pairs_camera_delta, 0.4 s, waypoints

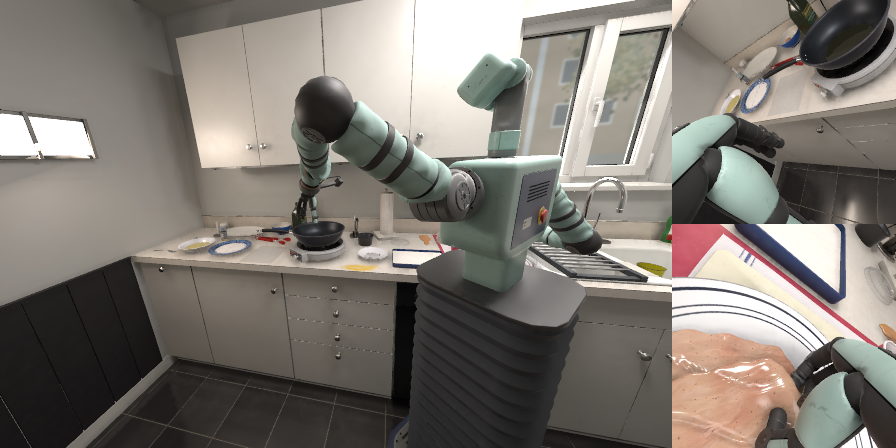R 737 176 1131, 21 96 16, -80 7 59, 6, tips 14 26 88, 15 52 88, 5 37 58. L -93 -15 768, 5 96 28, 57 20 -80, 81, tips 13 10 103, 18 -89 104, 3 -89 105. Base. Camera 527, -5 -96 -28

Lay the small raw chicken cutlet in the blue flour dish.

R: position x=+3 y=+1 z=-2 rotation rx=-0.1 ry=+0.1 rz=-0.1 grip=-6 thumb thumb_x=+1 thumb_y=+9 thumb_z=-2 index index_x=+1 index_y=-10 index_z=-1 middle middle_x=+0 middle_y=+0 middle_z=-3 | L: position x=+0 y=+0 z=+0 rotation rx=+0.0 ry=+0.0 rz=+0.1 | base forward=+0 left=+0 turn_left=+0.0
